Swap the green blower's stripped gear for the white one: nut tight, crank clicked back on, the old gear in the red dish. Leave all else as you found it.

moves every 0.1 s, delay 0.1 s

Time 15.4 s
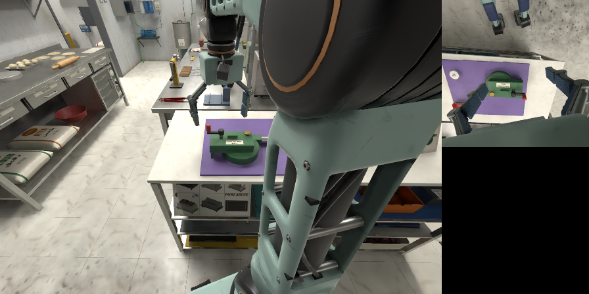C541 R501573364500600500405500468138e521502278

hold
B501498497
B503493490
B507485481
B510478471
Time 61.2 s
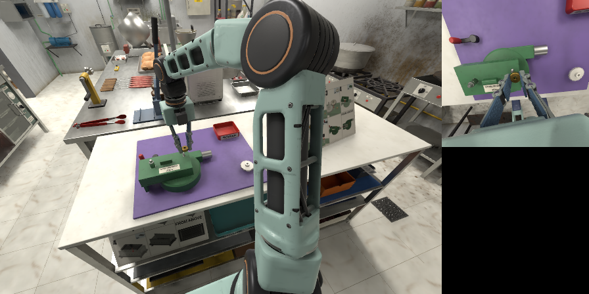C541 R468609374500600500591500542023e523514311

R538505485499517500500
R539507484499517500500
R536510486500517500500
R532512487500517499500
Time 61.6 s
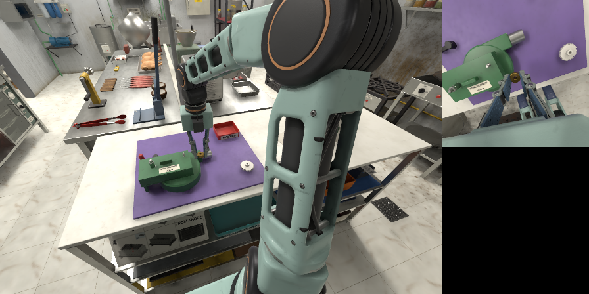C541 R484612368499600500598501517023e527508300

R526517489499517499500
R520523492499516500500
R513529496500516500500
R507533498500516500500
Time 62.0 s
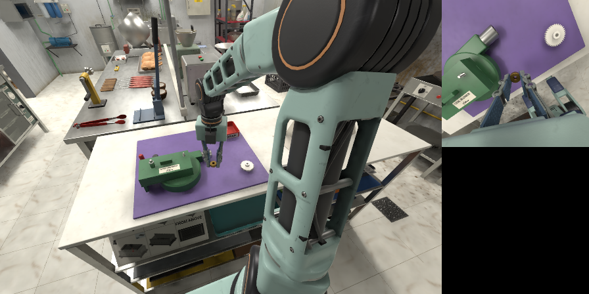C541 R495621364500600500600500492023e528506295

R503532499500514500500
R501526499501511499500
R500514499501506500500
R500504500
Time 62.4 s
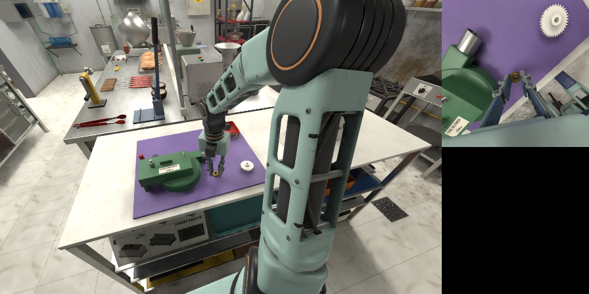C541 R496633363500600500596500473023e528509301

hold
hold
hold
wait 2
R500507501
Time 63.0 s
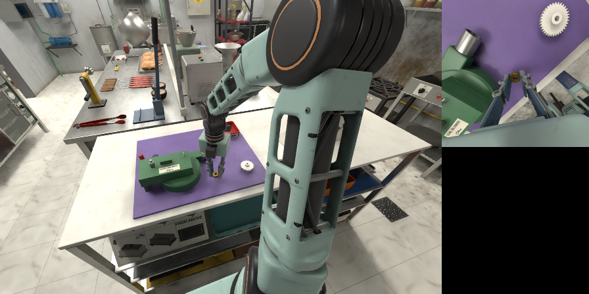C541 R496634363500600500596500472023e528509302

R500513501
R500514501
R500509500
R500505500
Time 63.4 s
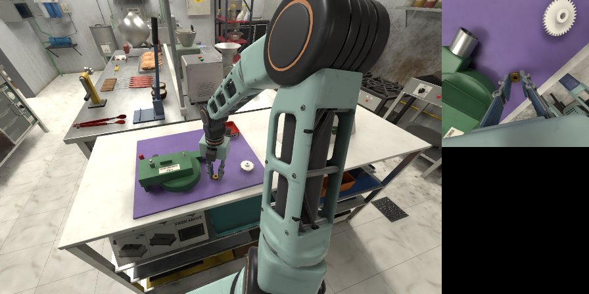C541 R496638363500600500596500472023e529510305

hold
hold
R500502500500501500512
hold
hold
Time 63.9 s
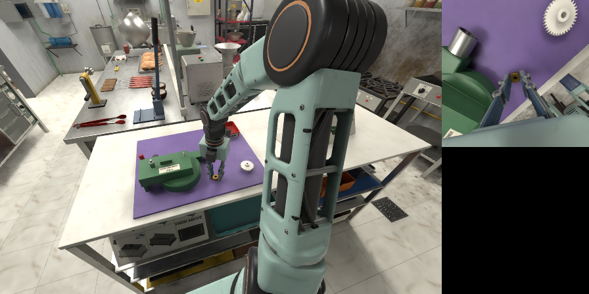C541 R496639364500600500596500472025e528511306

hold
R500490500500501500500
R500474500500504500500
R500460499500508500500
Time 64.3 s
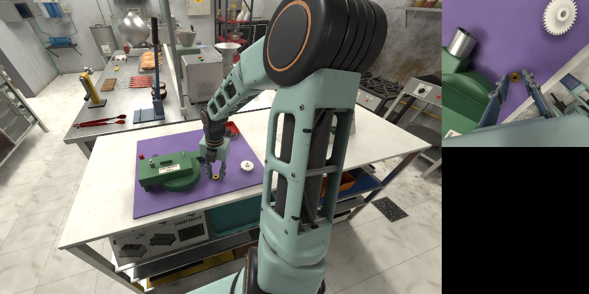C541 R496638363500600500596500471035e528510304

R499454499500514500500
R495456500500517500500
R489462501499518500500
R479471501499518500500
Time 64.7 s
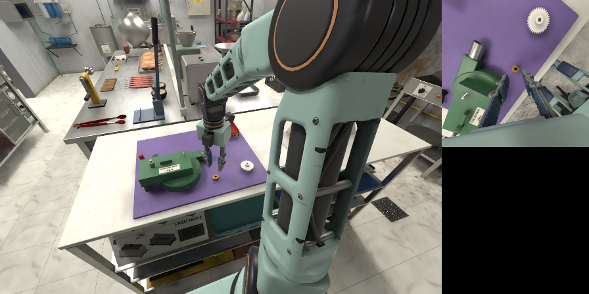C541 R495619363500600501589501453035e526505293

R469480502499518500500
R461488502500518500500
R455495502500518500500
R451499502500518500500
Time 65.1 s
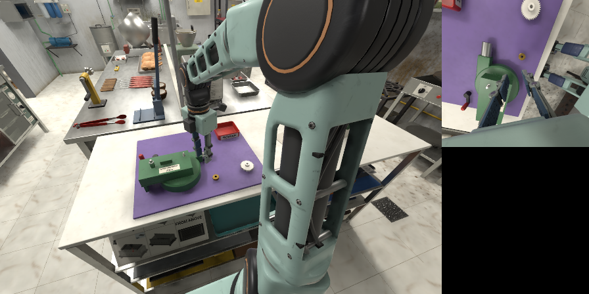C541 R483609364500600500573500431035e523506293

R450500502500518501500
R450500503500518501500
R450499502500518501500
R461503502500517501500
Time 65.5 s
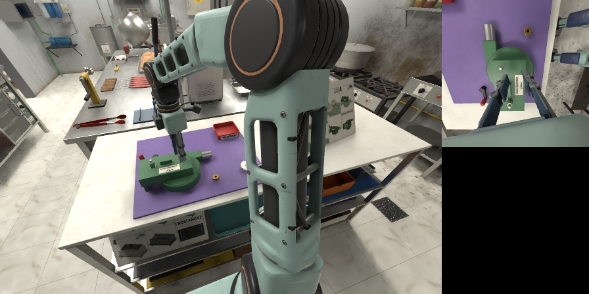C541 R461609365500600500551500414035e516510303

R478510501500514501500
R492511501501509501500
R498505501501505501500
hold
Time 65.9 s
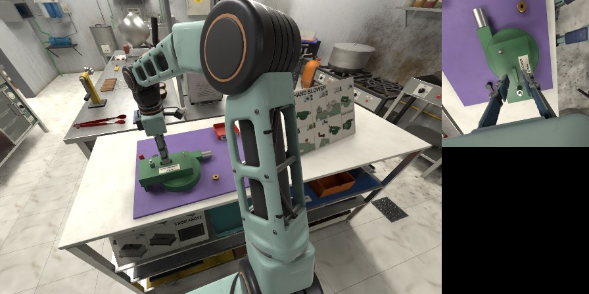C541 R450612365500600500532500405035e510513308

R500500500
hold
hold
hold
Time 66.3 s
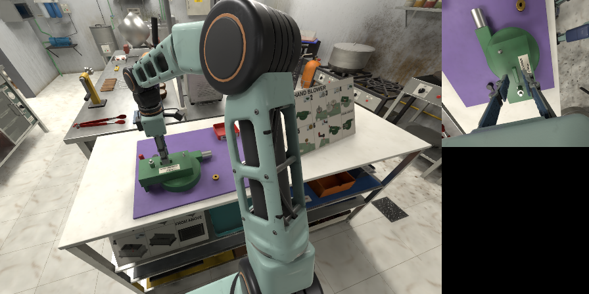C541 R450612365500600500531500405035e510513308

hold
R500505500
R500510500
R500513499
R500512499
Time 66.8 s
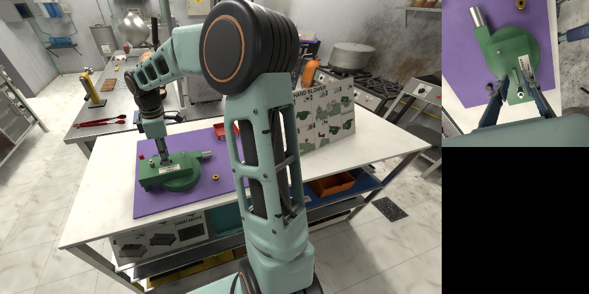C541 R450615365500600500531500405035e510513308

hold
R500502500
hold
hold
R500500500500500500464
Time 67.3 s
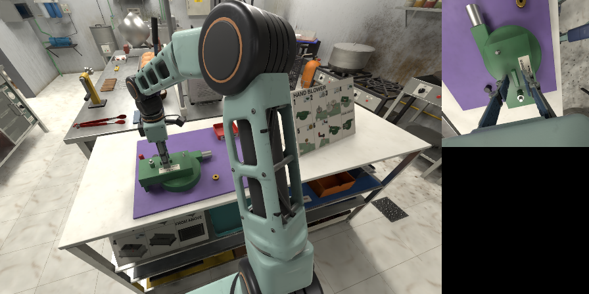C541 R450618365500600500531500405035e510514309

hold
hold
hold
hold
